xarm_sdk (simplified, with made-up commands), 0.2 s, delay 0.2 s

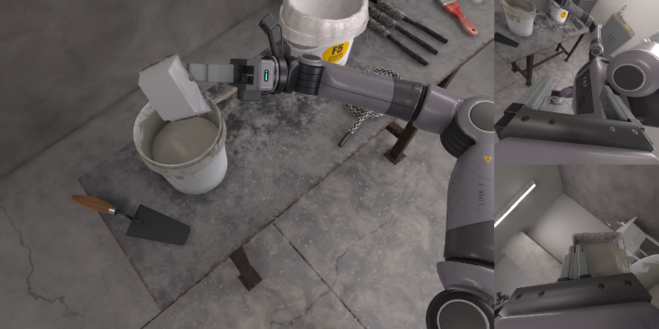R 488 -566 363, 88 34 34, 48 -57 -66, 2. L 318 90 478, -32 -78 -54, -93 14 35, 94. Camera 299 -202 819, 15 -41 -90, -98 -17 -8
right.set_servo_cartesian([488.1, -565.8, 362.9, -62.7, -41.7, -87.9])
right.set_gripper_position(15)
left.set_servo_cartesian([318.3, 89.6, 477.6, 147.4, -50.0, -72.3])
left.set_gripper_position(850)

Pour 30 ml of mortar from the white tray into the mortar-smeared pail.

right.set_servo_cartesian([488.0, -565.8, 345.1, -62.6, -41.6, -88.0])
right.set_gripper_position(0)
left.set_servo_cartesian([318.0, 90.0, 477.7, 147.4, -50.0, -72.3])
